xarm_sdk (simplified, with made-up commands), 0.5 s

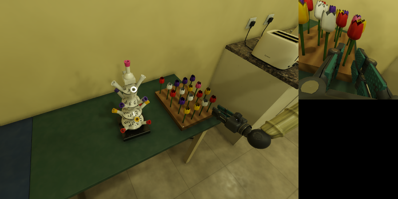R 470 -553 74, 86 -47 -22, -48 -88 2, 26. Base. Camera 506 109 706, 38 -58 -72, -82 -57 3
arm.set_servo_cartesian([469.7, -553.0, 73.9, 176.0, -77.0, -24.5])
arm.set_gripper_position(196)
base.move(0.0, 0.0, 0.0)

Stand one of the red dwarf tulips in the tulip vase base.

arm.set_servo_cartesian([493.8, -566.6, 67.2, 176.1, -77.0, -24.6])
